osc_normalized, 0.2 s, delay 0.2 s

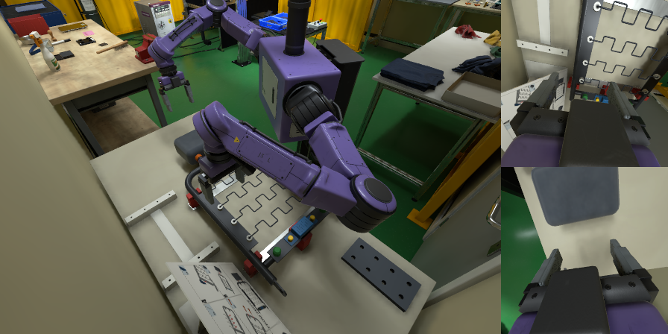R 468 -172 216, -12 23 -97, 87 49 1, 94. L 341 350 252, 0 0 -100, -86 -51 0, 94. Base. Camera 345 754 750, -13 -68 -73, -98 20 -2

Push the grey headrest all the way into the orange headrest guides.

[0.001, 0.003, 0.000, 0.000, 0.000, 0.000, -1.00, -0.003, 0.004, 0.003, 0.000, 0.000, 0.000, -1.00, 0.001, 0.000, -0.001]
